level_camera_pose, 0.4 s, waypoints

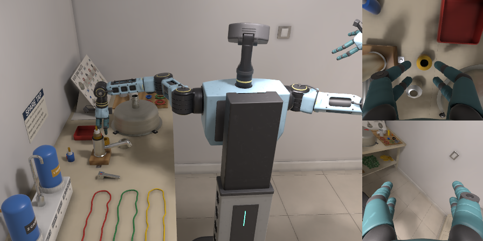R 730 456 1481, -34 53 77, 69 -42 59, 112, tips 19 -66 131, 19 66 131, -19 66 131, -19 -66 131. L -401 895 1496, -7 100 0, -8 -1 100, 44, tips 18 30 131, 19 -30 131, -19 -30 131, -19 30 131. Base. Camera 1808, 0 49 87, 100 0 0
R683614620466553577569458559112t500500500i500500500m500500500r500500500 L400724624493600500492499600044t500500500i500500500m500500500r500500500 B500500500

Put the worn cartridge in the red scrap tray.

L399688600456590498495499600044t501500499m500499500r500501500
